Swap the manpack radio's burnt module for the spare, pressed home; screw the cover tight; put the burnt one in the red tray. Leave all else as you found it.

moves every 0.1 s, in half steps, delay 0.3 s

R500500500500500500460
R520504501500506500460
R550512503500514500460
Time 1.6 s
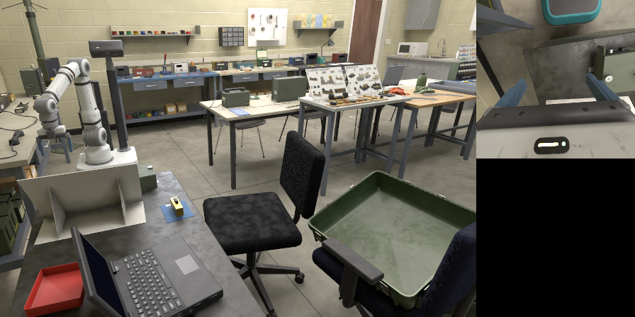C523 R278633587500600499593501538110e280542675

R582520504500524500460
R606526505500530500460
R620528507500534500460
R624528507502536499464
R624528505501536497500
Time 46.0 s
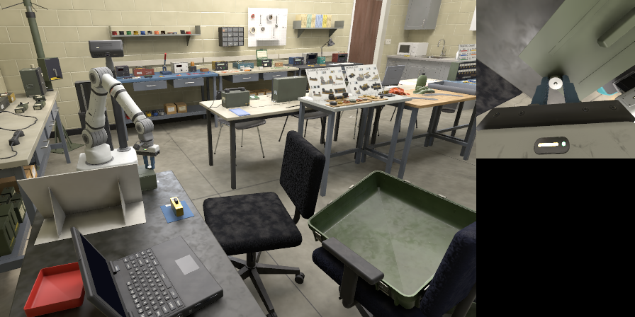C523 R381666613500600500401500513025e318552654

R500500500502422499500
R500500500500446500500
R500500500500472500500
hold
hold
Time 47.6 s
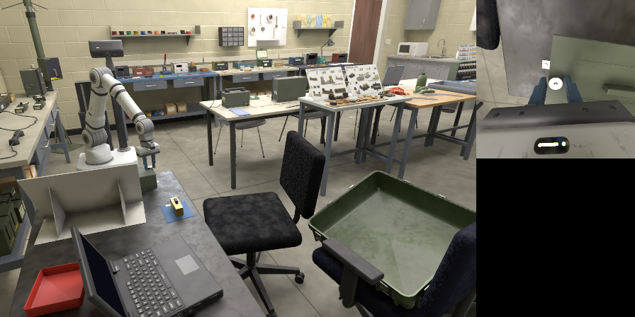C523 R381666613500600500420500441032e318552654

R500500500500608500500
R500500500500608500500
R500500500498608501500
R501500502498608501500
R500500500500608500500
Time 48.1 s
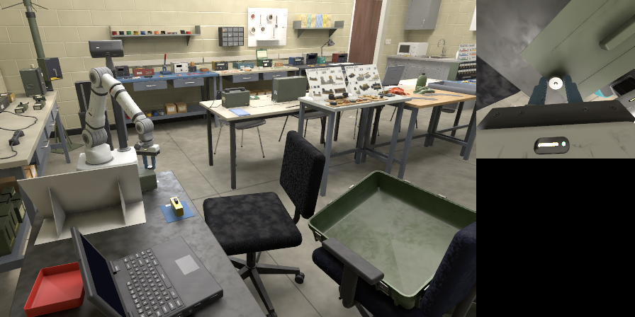C523 R381666613500600500404500526032e318552654

R500500500500608500500
R500500500501608502500
R500498500501606502500
R500500500500606500500
R498500501498608501500
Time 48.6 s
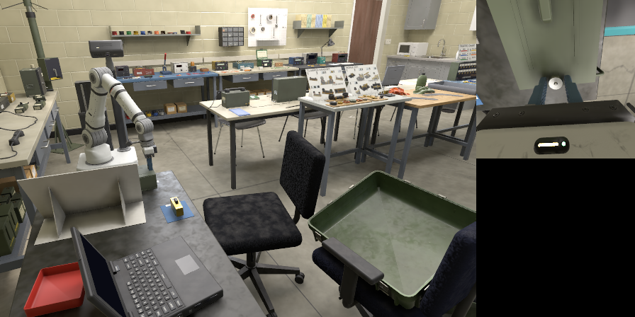C523 R381666613500600500468500595032e318552654

R498500501498608501500
R500498500500608500500
R500498500500608500500
R500500500500608500500
R500500500500608500500
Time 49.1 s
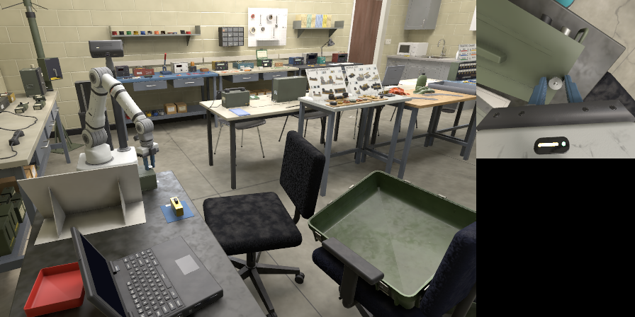C523 R381666613500600500560500580032e318552655

R500500500500608500500
R500500500498608501500
R500500500499606503500
R500500500500606500500
R500500500500608500500
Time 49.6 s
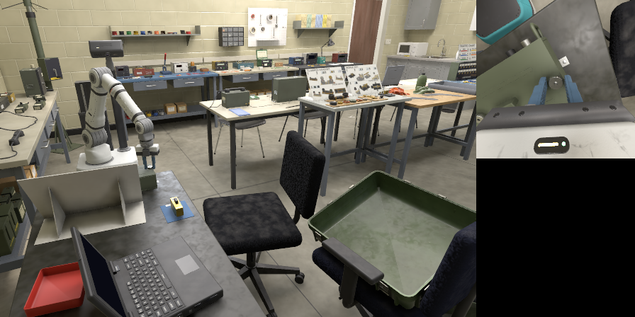C523 R381666613500600500600500495032e318552654

R500498500500608500500
R500500500500608500500
R500500500498608501500
R500500500498604501500
R501498502500580500500
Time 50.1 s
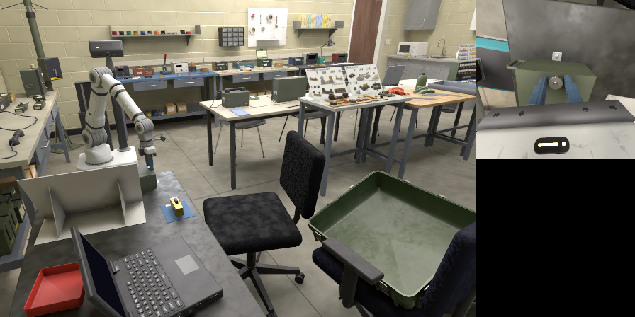C523 R381666613500600500552500415032e318552654

R500500500500552500500
R500500500500526500500
R500500500
R500498500500502500500
hold
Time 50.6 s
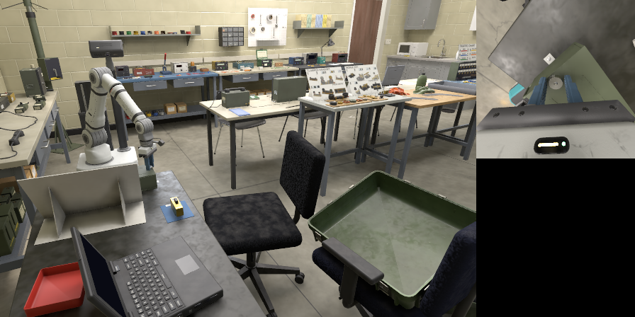C523 R381666613500600500477500403032e318552654

R500500500
R498500501500498500468
hold
R500500500500500500500
hold
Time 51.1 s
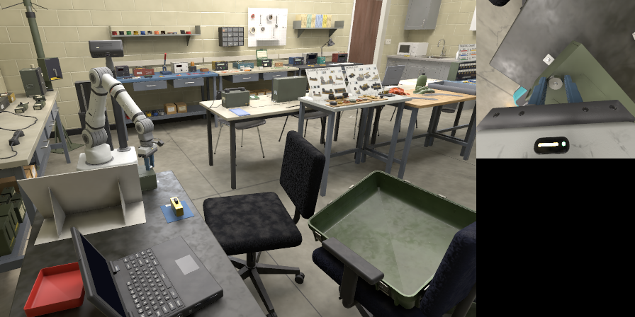C523 R381666613500600500472500404032e318552654

R500500500500498500500
R500496500500484500500
R500494500500464500500
R500492500500434500500
R500492500500408500500
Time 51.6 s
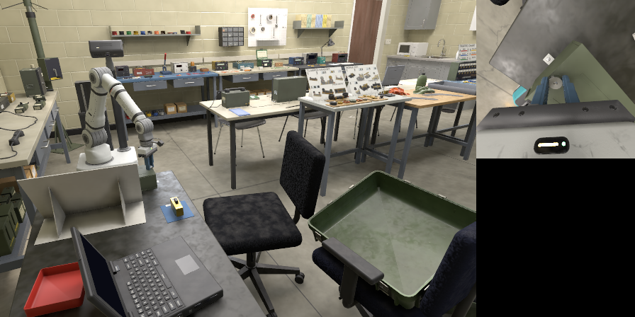C523 R381666613500600500474500403025e318552654

R500492500500396500500
R500492500502392499500
R500492500502392499500
R500492500502392499500
R501492502502392499500
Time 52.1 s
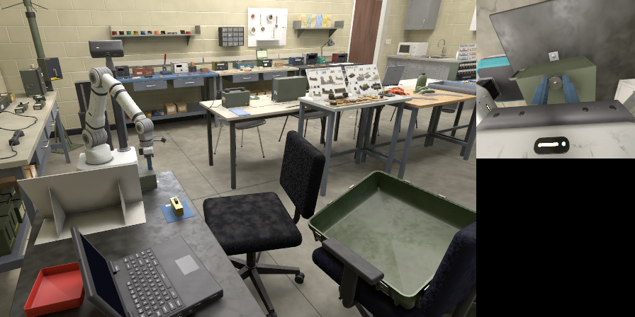C523 R381666613500600500544500410025e318552655

R501492502502392499500
R501492502502392499500
R501492502502394499500
R501492502502394499500
R501494502502392499500
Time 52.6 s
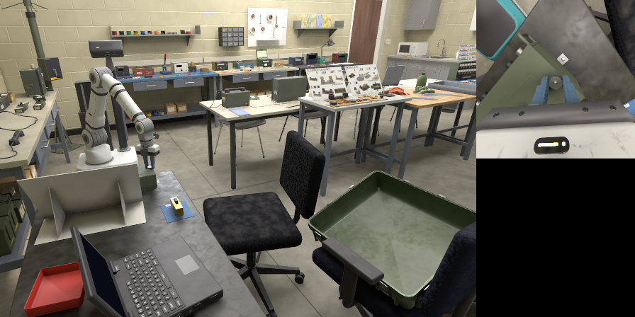C523 R381666613500600500599500487025e318552655

R500494500502392499500
R500494500502392499500
R500494500501392497500
R500494500501392497500
R500494500502392499500
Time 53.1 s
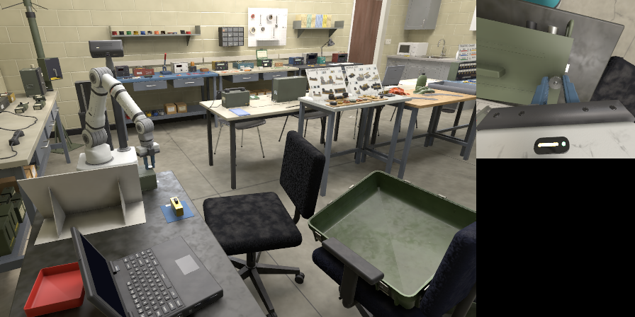C523 R381666613499600500567500574025e318552654

R500494500500392500500
R500494500502392499500
R500494500501392497500
R500494500501392497500
R500494500500392500500
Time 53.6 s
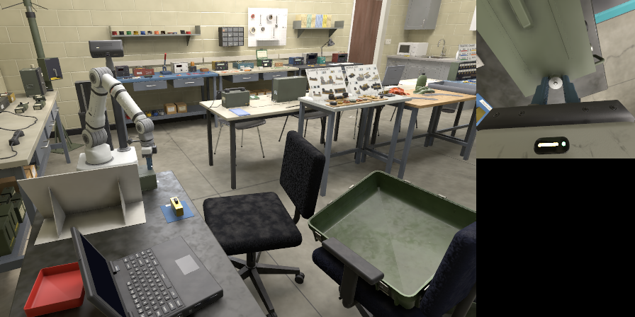C523 R381666613500600500476500597025e318552654

R500494500500392500500
R500494500502392499500
R500494500502392499500
R500494500502392499500
R500494500499392498500
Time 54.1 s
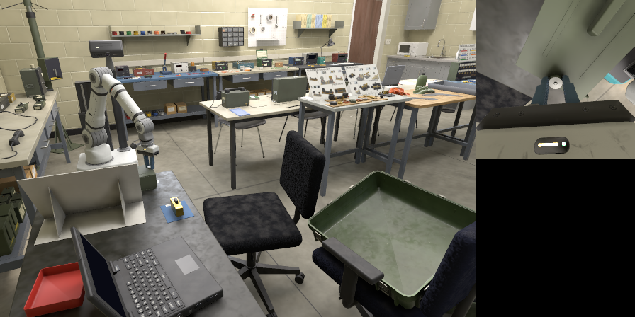C523 R381666613500600500406500535025e318552655

R500494500501398497500
R500494500501420497500
R500494500500446500500
R500494500500472500500
hold
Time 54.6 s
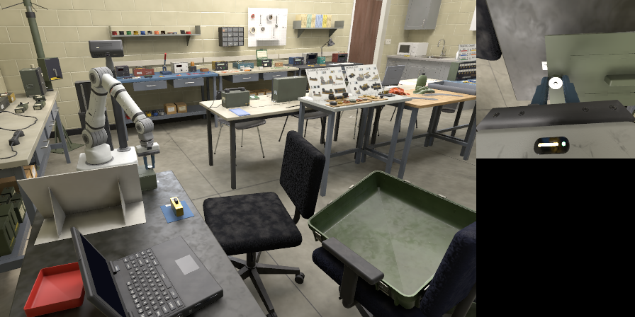C523 R381666613500600500417500445025e318552655

hold
hold
R500494500500500500515
R500494500500500500507
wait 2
R500504500500510500500
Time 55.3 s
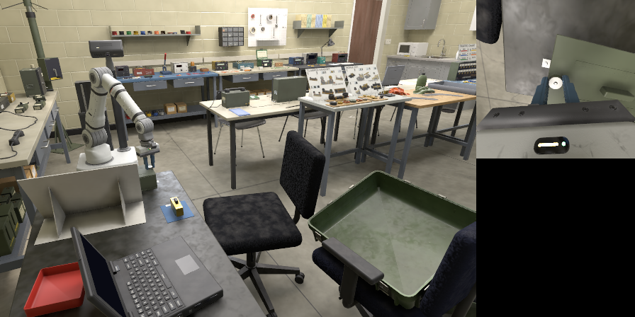C523 R381666613500600500428500431025e318552655

R500506500500526500500
R500506500500550500500
R498504501500580500500
R498500501500600500500
R500498500498606501500
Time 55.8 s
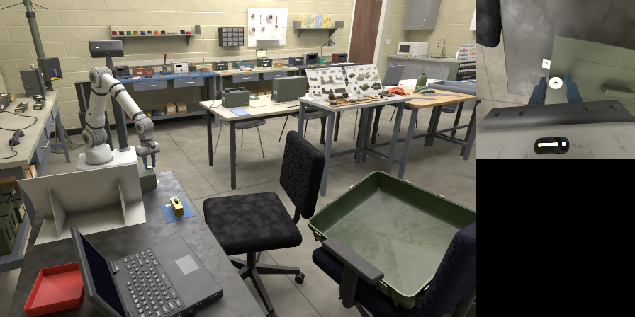C523 R381666613500600500422500437032e318552655

R500498500499608503500
R500500500500608500500
R500500500500608500500
R500500500498608501500
R501500502499608503500
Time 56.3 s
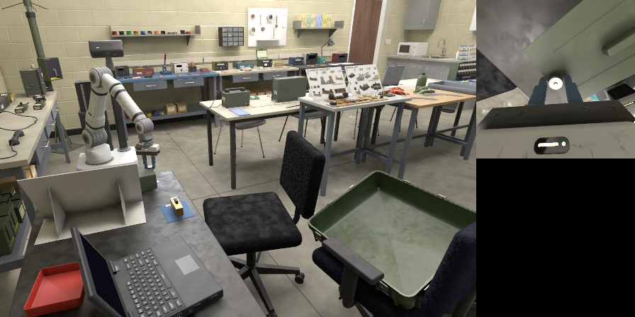C523 R381666613500600500401500517032e318552655

R500500500500608500500
R500498500500608500500
R500498500500608500500
R500500500500606500500
R500500500500606500500
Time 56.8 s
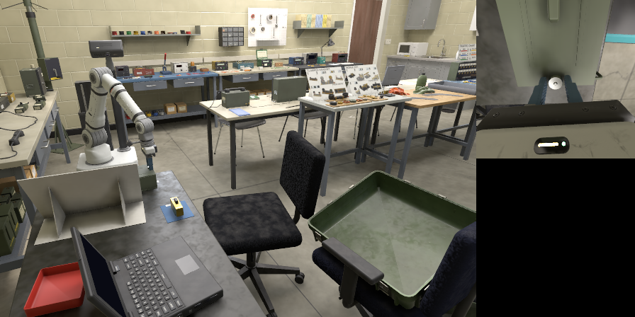C523 R381666613500600500459500591032e318552654

R500500500501608502500
R500500500499608503500
R500500500498608501500
R498498501500608500500
R498498501500608500500
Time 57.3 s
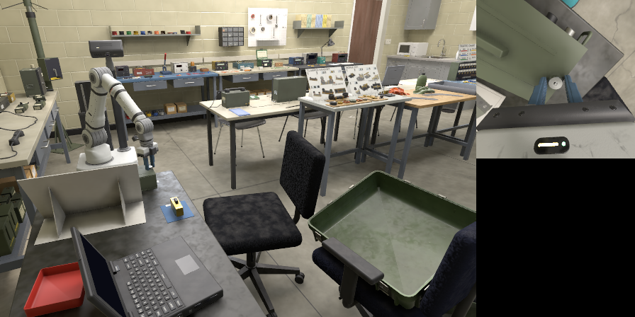C523 R381666613500600500552500585032e318552654

R500500500500608500500
R501500502498608501500
R500500500498608501500
R500500500500606500500
R500500500500606500500
